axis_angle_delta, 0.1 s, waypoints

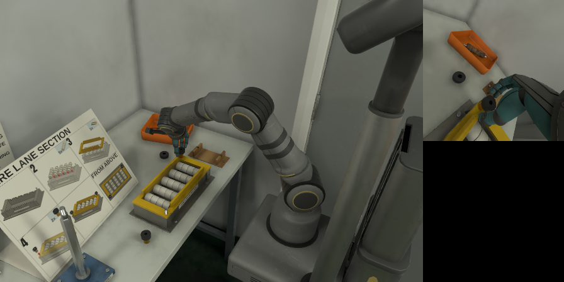R 512 -96 853, 0 0 -100, 20 -98 0, 43, tips 13 12 105, 20 67 105, 6 67 105. Base. Camera -45 705 1582, 39 -72 -58, -87 -49 3

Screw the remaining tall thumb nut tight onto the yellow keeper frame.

position: -0.2 0.7 2.6; gripper: 4.3; thumb: 0.1 0.0 0.0; index: 0.0 0.0 0.0
base: 0.1 0.0 0.0
